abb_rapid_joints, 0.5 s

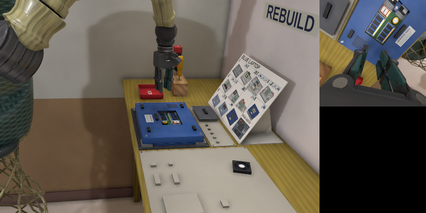R joints 140 8 13 111 -27 -33 -46, 698 -169 137, 0 -1 -100, -96 28 -1, 30. Torso joints 690. Camera -240 -1053 607, 66 63 -40, 71 -71 5
MoveAbsJ [139.5,8.0,12.6,110.7,-27.4,-33.1,-46.0], vmax, fine, tool0;
g_MoveTo 29.6;
Set_torso [689.5];

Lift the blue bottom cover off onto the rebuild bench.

MoveAbsJ [141.0,6.4,4.4,121.9,-23.5,-20.8,-34.9], vmax, fine, tool0;
